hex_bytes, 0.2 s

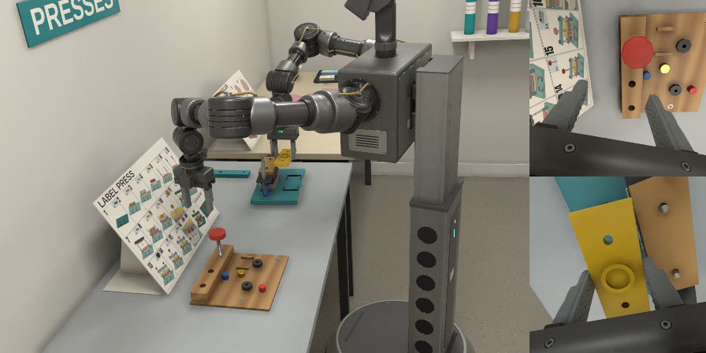R -3 841 1954, 0 100 0, -96 0 28, 54. L -263 756 1448, 0 100 1, 88 0 -48, 67. Base. Camera 1759, -4 43 90, 100 9 0

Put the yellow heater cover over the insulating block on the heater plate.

8609E877B81480372D98C80080080080080080064A800800800
